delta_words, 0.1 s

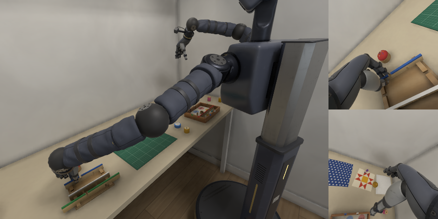R 110 140 1149, 0 100 0, -46 0 89, 96, tips 15 -12 123, 21 106 124, 4 106 125, -13 107 122, -28 104 102. L -402 511 471, -4 100 5, 68 6 -74, 2, tips 15 -38 125, 24 -54 126, 6 -55 126, -10 -40 65, -21 -39 59. Base. Camera 542, -3 42 91, 100 6 0

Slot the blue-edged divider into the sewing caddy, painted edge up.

R right 0 L up 6 close 2t501485494i499505498m500505497r500500497l501499497 B500500500
